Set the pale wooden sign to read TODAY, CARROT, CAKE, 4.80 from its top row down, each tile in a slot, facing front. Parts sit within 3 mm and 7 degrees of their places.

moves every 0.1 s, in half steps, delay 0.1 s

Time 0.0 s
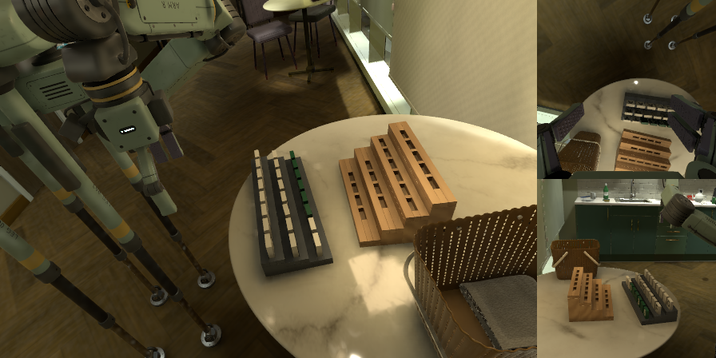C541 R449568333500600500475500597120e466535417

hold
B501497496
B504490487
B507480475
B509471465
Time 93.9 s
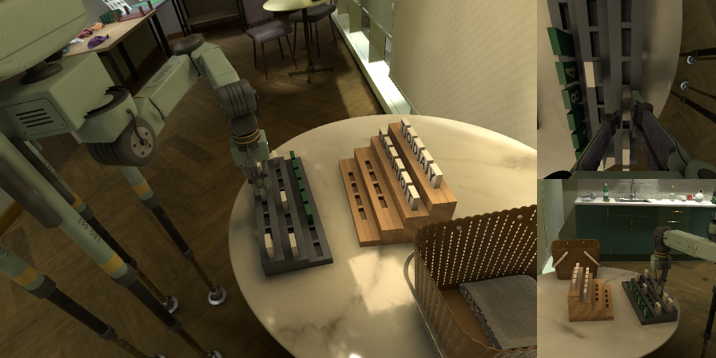C541 R470626390500600500401500489011e432563472

R540454508500502500500
R577460514500504500500
R599468518500504500500
R603476518500504498500
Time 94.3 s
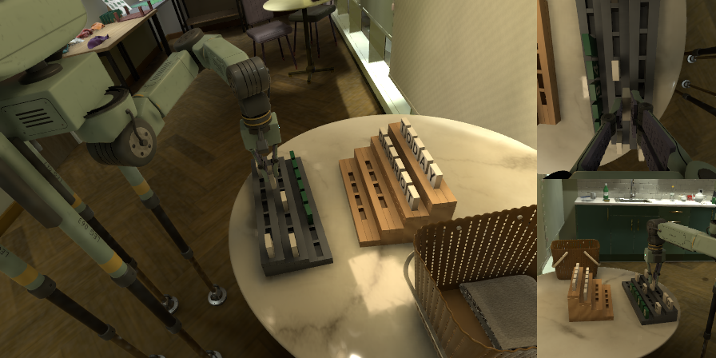C541 R484617393499600500400499491011e436560470

R605478520500506498500
R607478520500506498500
R609478520500506498500
R609478518502506498500
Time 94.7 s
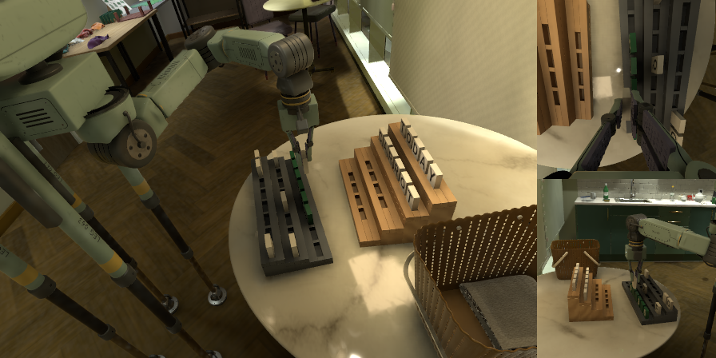C541 R506612397499600499400499496011e446560464

R609480518502506498500
R607482520
R609488520500504496500
R605502520500506498500
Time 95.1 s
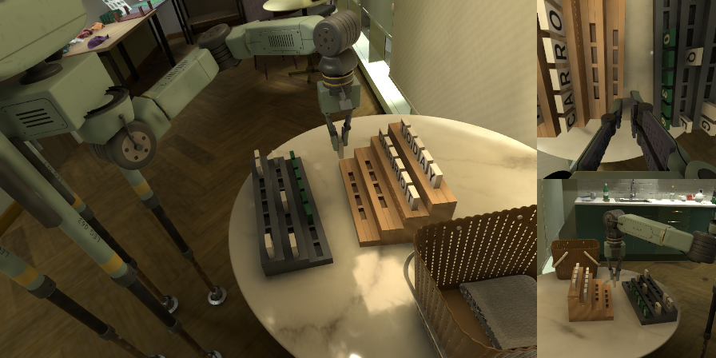C541 R529608401499600499400499499011e458559455

R583540515
R556570509502502496500
R528566506
R512548503500502498500
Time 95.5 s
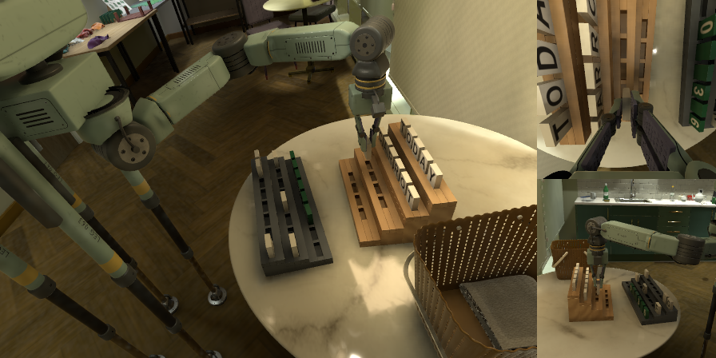C541 R542618404500600500400500501011e465564450

R502524500
hold
hold
hold
R500510502
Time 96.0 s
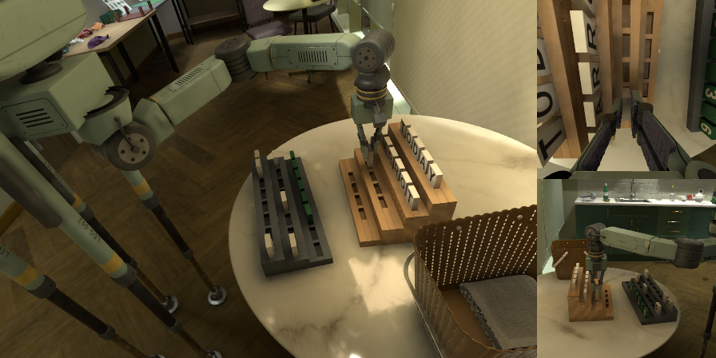C541 R543621404500600500400500502011e465566450

R500520502
R500526502
R500524500
R500514500
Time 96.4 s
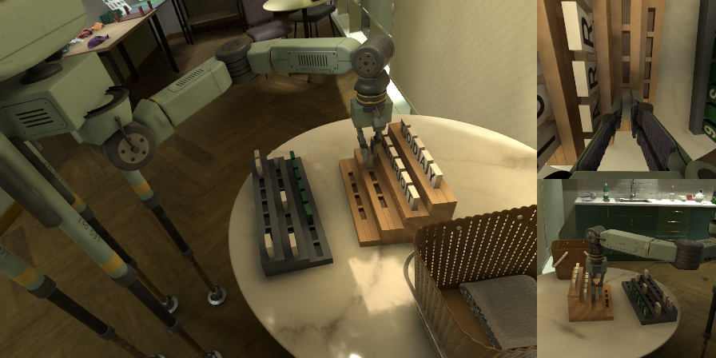C541 R543626404500600500400500502011e465568451

hold
R500500500
hold
R500500500500500500510
R500500500500500500506
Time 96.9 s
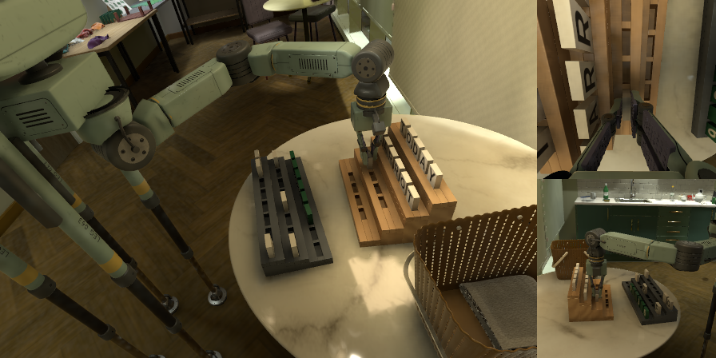C541 R543627404500600500400500502011e465569451

hold
hold
R500498500
R500482500
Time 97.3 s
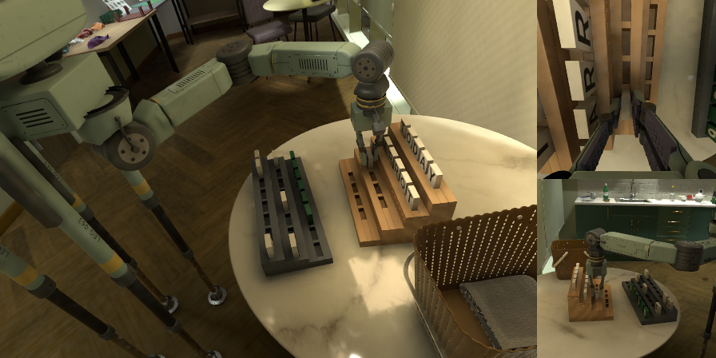C541 R543627404500600500400500502017e465569451

R496462498
R477448481500498500500
R456446462500496500500
R437454444
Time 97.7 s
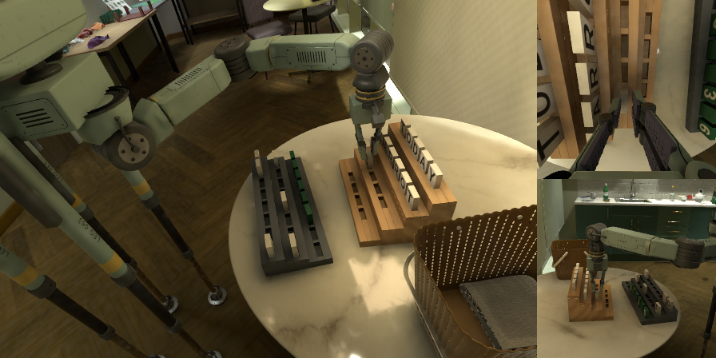C541 R539618401500600500400500501017e464563451

R427470438500496500500
R422478432
R422482430500496502500e496490502
R422482432500494502500
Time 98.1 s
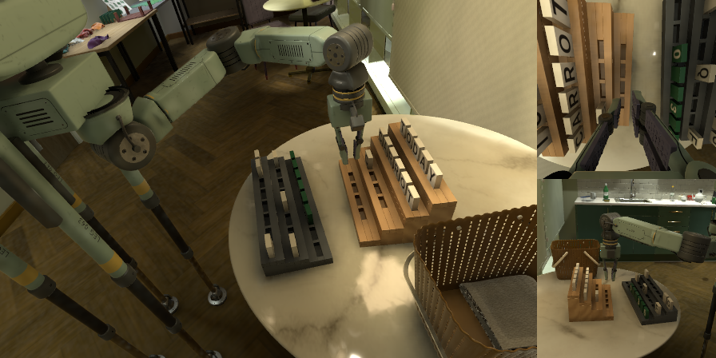C541 R524612388501600500400501499017e461559453

R422482432
R422482432498496502500
R422482430498496502500
R422482430500496502500
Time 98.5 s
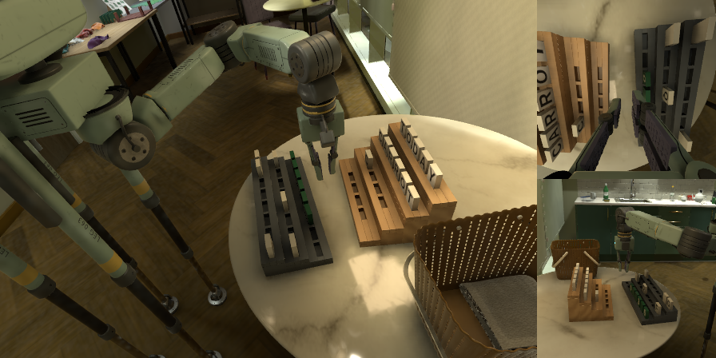C541 R507608373501600500400501495017e462555450

R422482432500496502500
R422482432498496502500
R424484432498496502500
R422496430500496502500
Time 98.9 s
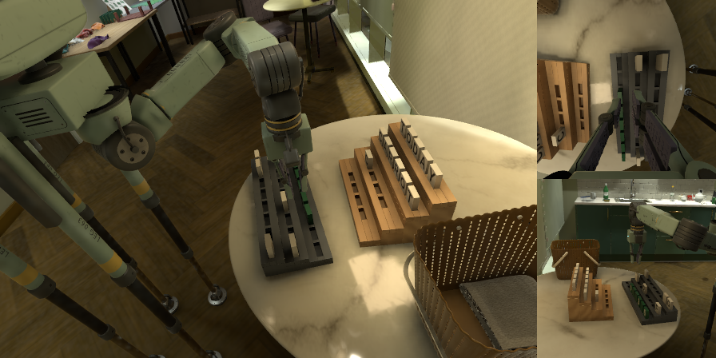C541 R490604358500600500400500492017e466549444

R428512434500496500500
R443544449
R462568468498498502500
R483564485
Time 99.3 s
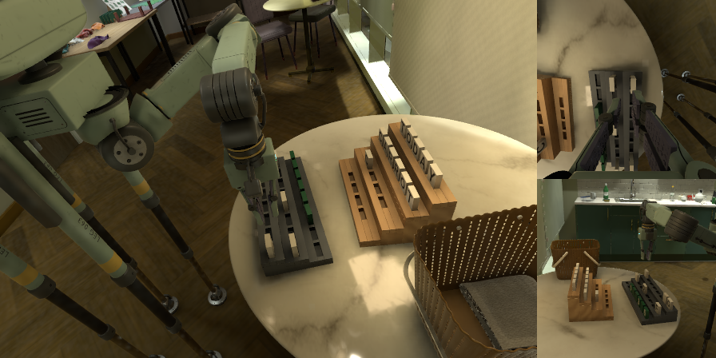C541 R476610346501600501401501490017e471548436

R494542494
R500518498
R500506500
hold
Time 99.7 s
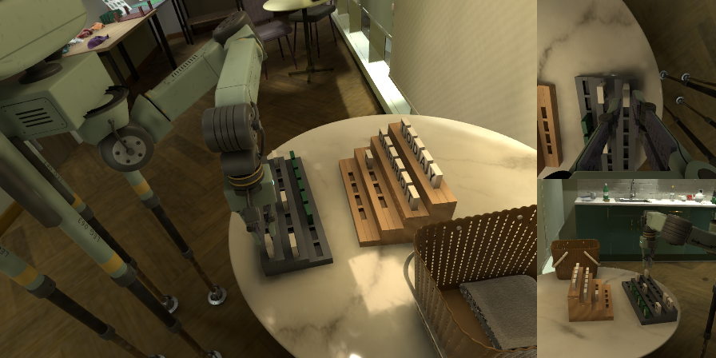C541 R475617345500600500401500489017e472550435

hold
R500524500500500500507
R500546500
R500548500
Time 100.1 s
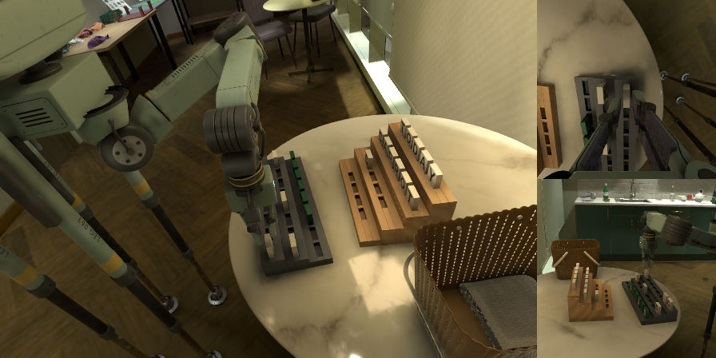C541 R475621345500600500401500489019e473552435

R500536500
R500518500
R500506500
hold
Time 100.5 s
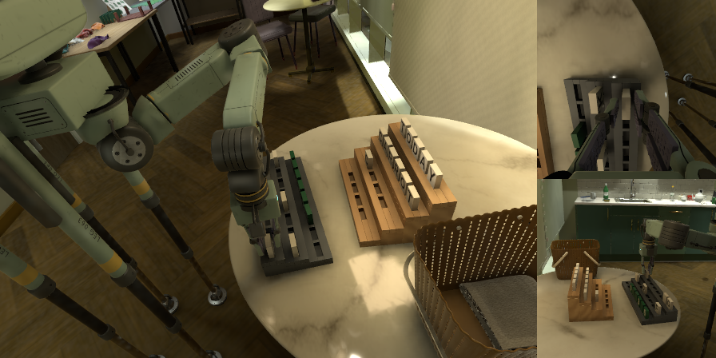C541 R475627345500600500401500489024e474554435

hold
R500498500500500500476
hold
R500500500
hold
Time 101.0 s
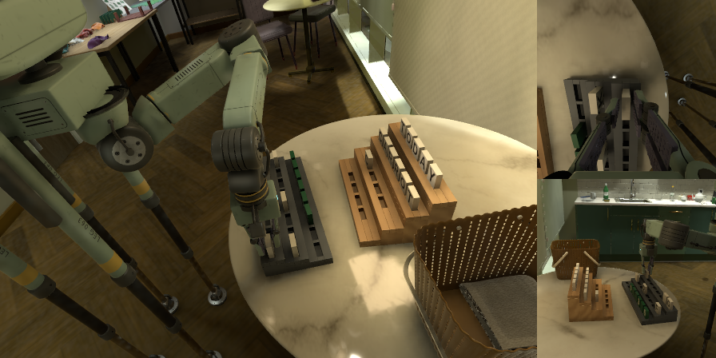C541 R475627345500600500401500489016e474554435

hold
hold
hold
hold
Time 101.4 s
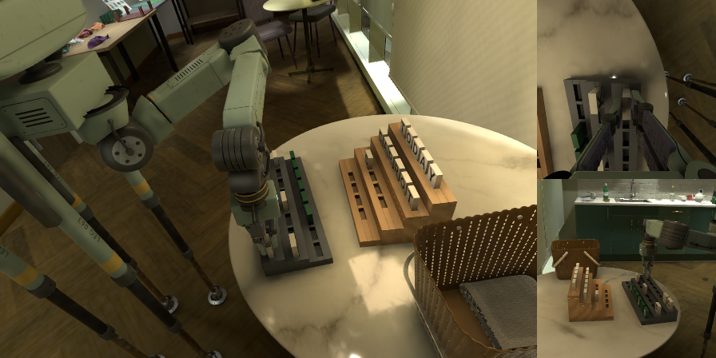C541 R475627345500600500401500489011e474554435

R500480500
R504458502
R525444517
R548442535500502500500
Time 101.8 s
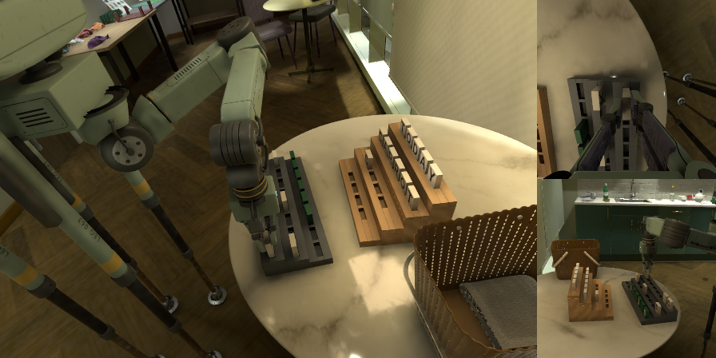C541 R476621345500600500401500489011e472551436

R569454550500504500500
R583470559500506500500
R589482561502506500500
R591486563
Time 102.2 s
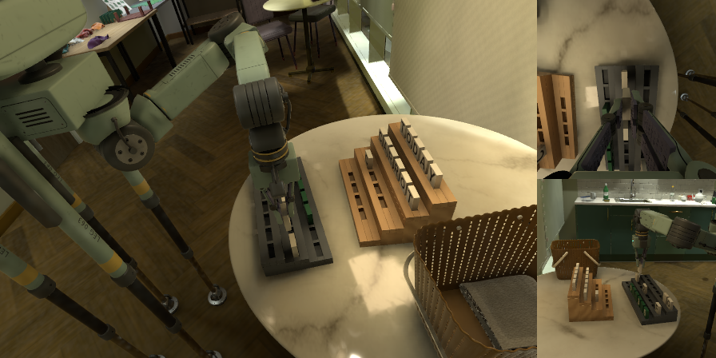C541 R491612356499600499400499492011e466552444

R589488561500504498500
R589488563500506498500
R589488561
R591486563502504498500
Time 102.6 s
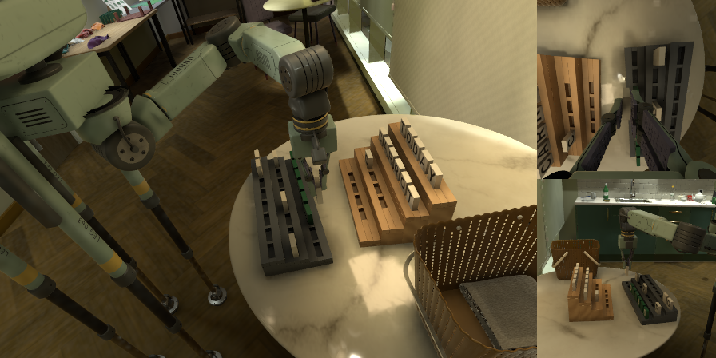C541 R510609370499600499400499496011e464554448

R591486561502506498500
R589488561
R591498561500504498500
R585514559500506498500
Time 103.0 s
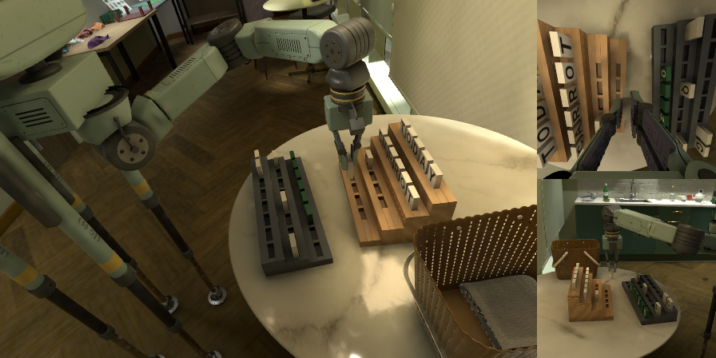C541 R530607383499600500400499499011e466556446

R564546544
R544572529
R523570513
R508546504
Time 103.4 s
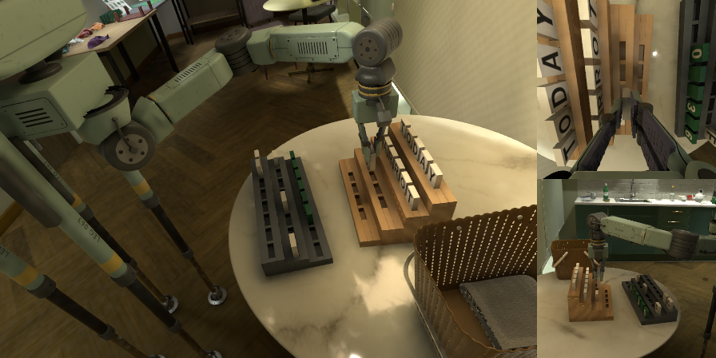C541 R542617392500600500400500501011e469563445

R500522498
hold
hold
R500500500
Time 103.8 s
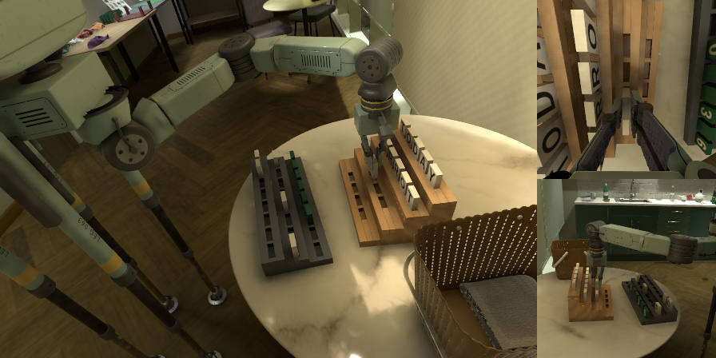C541 R543622392500600500400500501011e469564445

hold
R500510502500502500500
R500520502
R500524502
R500522500
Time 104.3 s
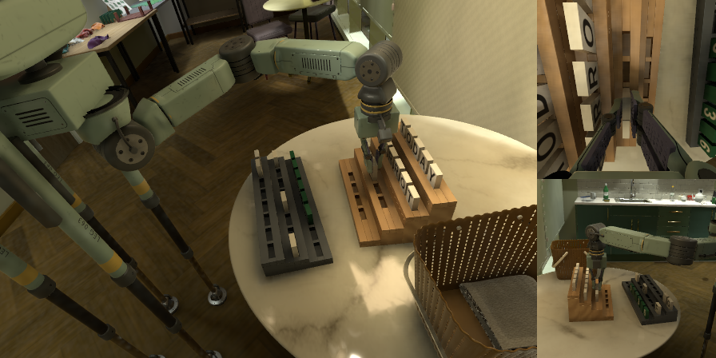C541 R543625392500600500400500502011e469566446

R500514500
hold
hold
R500502500500500500510
R500502500500500500506
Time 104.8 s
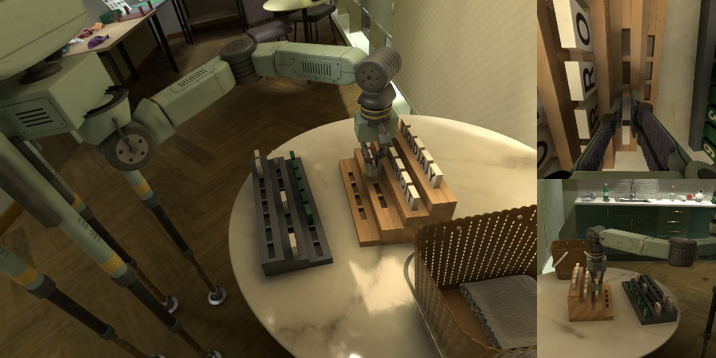C541 R543627392500600500400500502011e469567446

hold
hold
R500488500
R500470500
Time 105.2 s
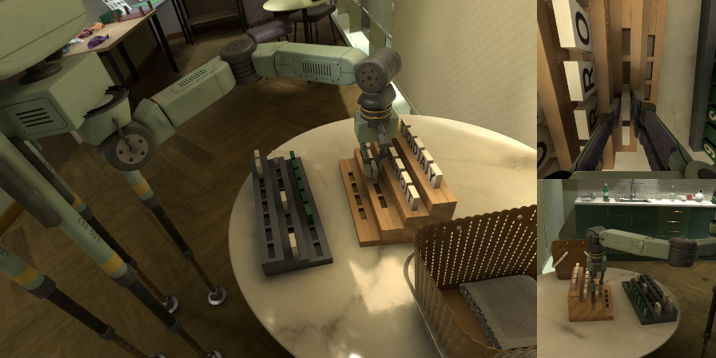C541 R542627392500600500400500502017e469566446

R487452489
R462444468500498500500
R441450449500496500500
R425464436500494502500
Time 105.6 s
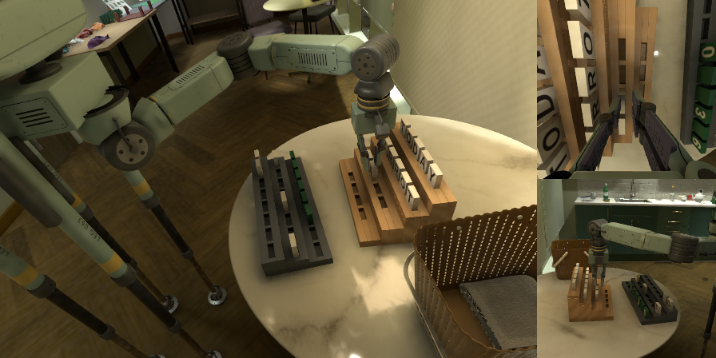C541 R537617388501600500400501501017e467560446

R420478431500494502500e494484502
R418480429500494502500e498488498
R418482431500494502500
R416482429500494502500
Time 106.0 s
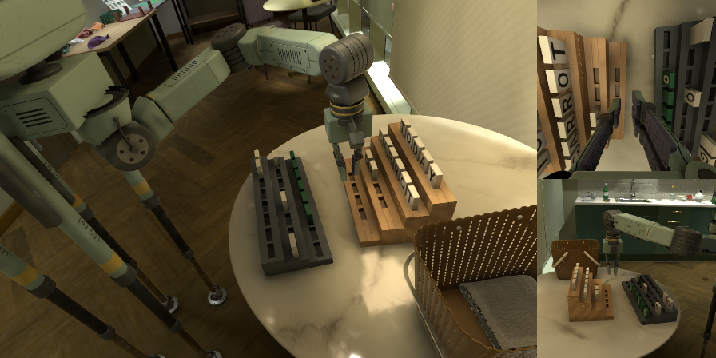C541 R520611373500600500400500497017e467556446

R416482429500494500500
R416482427498494500500
R416488427498494502500
R420498429500494502500
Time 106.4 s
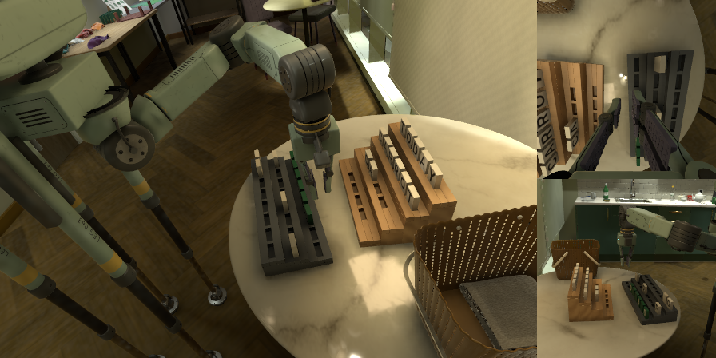C541 R502608358501600500400501492017e469551441

R429524438500496502500
R448560455
R469572474498498502500
R487556489
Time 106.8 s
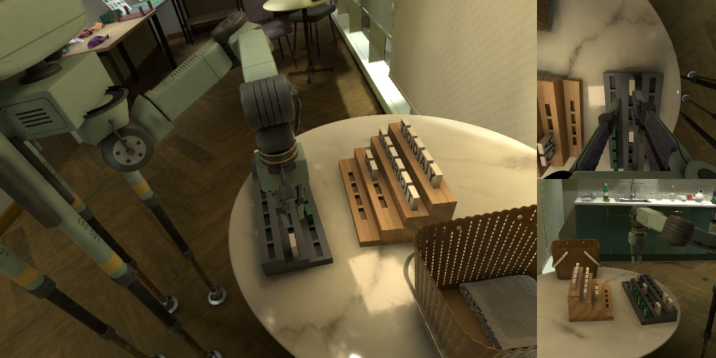C541 R489616347500600501401500490017e473553435

R496532498
hold
R500502500
hold
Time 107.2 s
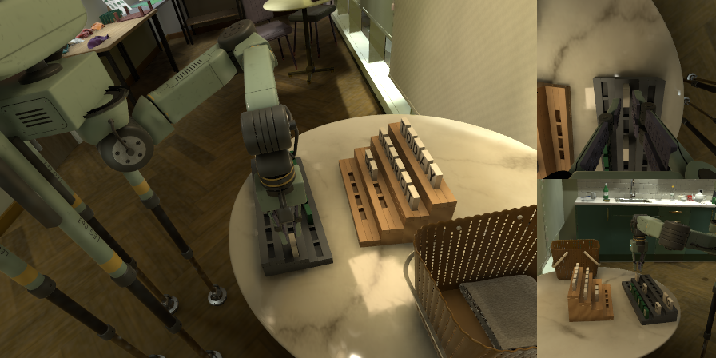C541 R488621346500600500401500489017e474555436

hold
R500524500500500500507
R500546500
R500548500
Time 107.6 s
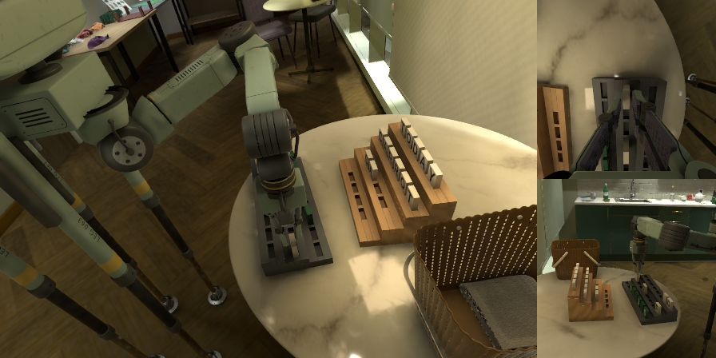C541 R488626346500600500401500489022e474557435

R500536500
R500520500
hold
hold
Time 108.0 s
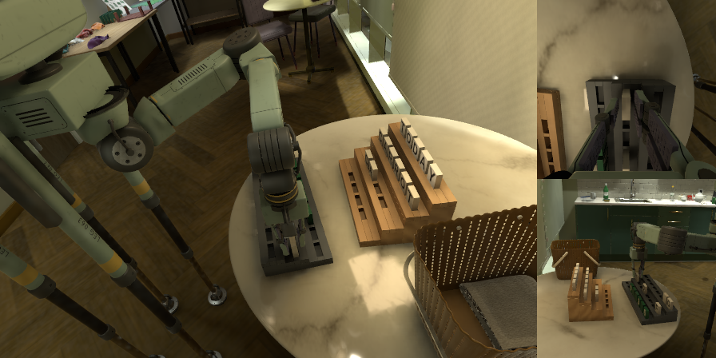C541 R488631346500600500401500489024e475559435

hold
R500500500500500500476
hold
hold
hold
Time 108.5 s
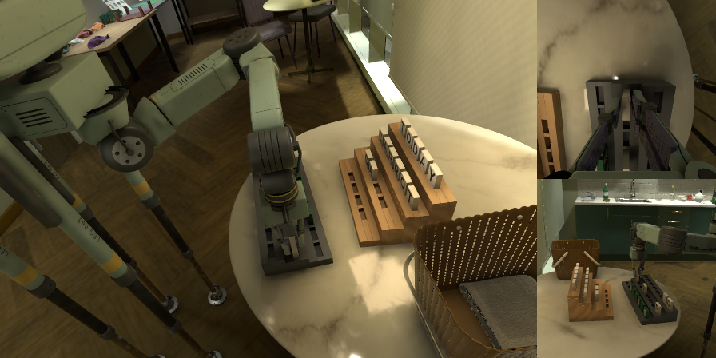C541 R488631346500600500401500489012e475559435

hold
hold
hold
hold
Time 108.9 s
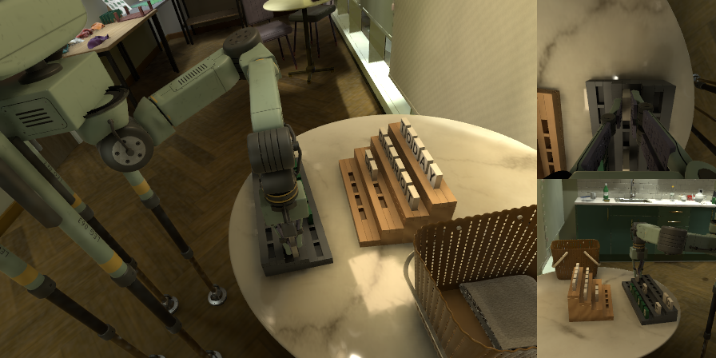C541 R488631346500600500401500489011e475559435

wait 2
R500482500
R504464504
R527454518500502500500
R552454533
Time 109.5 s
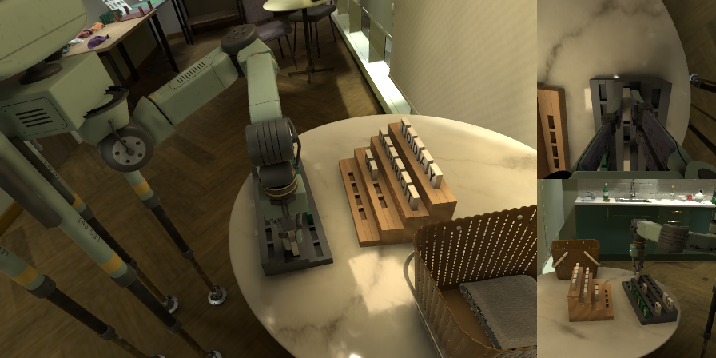C541 R490625348500600500401500490011e474556437

R570460544500504500500
R579466550500506500500
R581470551502506500500
R583472551502506498500
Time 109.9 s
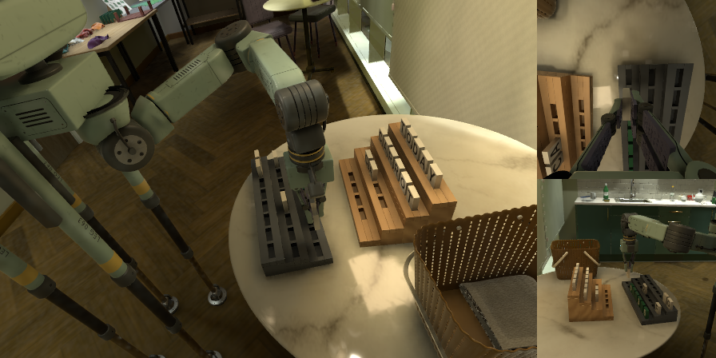C541 R506617358499600500400499493011e470555441

R581472551500506498500
R581472553500506498500
R581472553
R583474551502504500500
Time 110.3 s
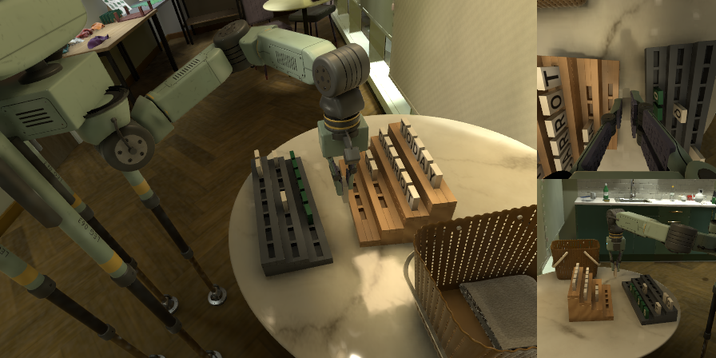C541 R524611369500600500400500497011e470555442

R583486551500506500500
R579504548500506498500
R560538537
R539564524502502498500
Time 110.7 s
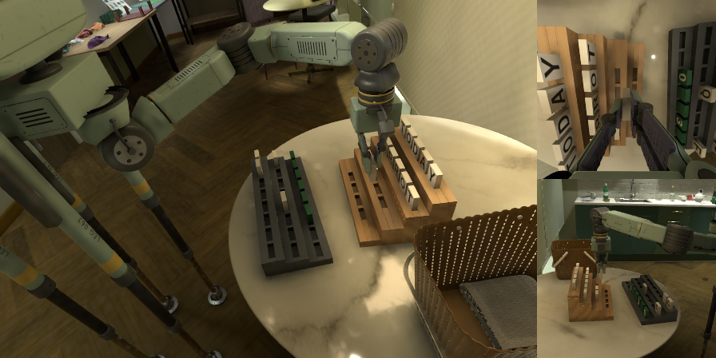C541 R540612379499600499400499501011e473558439

R518562509
R506540502500502498500
R500518500
hold
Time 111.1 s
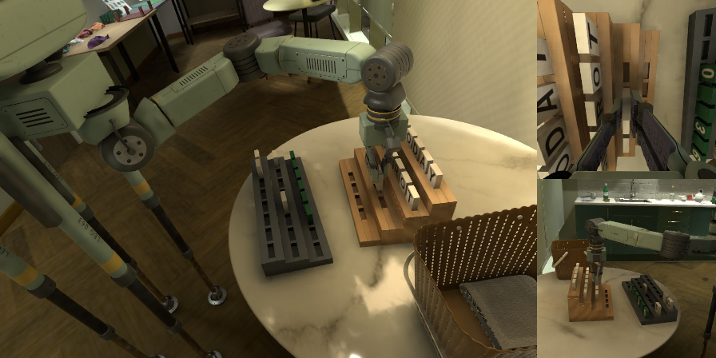C541 R542621381500600500400500502011e473563439

hold
hold
R500508498
R500520498
R500526500
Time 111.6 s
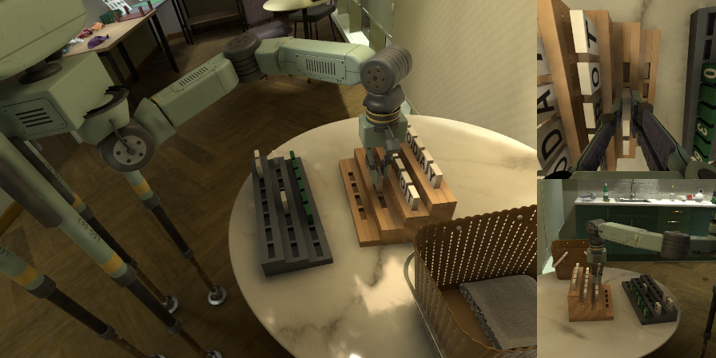C541 R542623380500600500400500502011e474564439

R500524500
R498516500
hold
hold
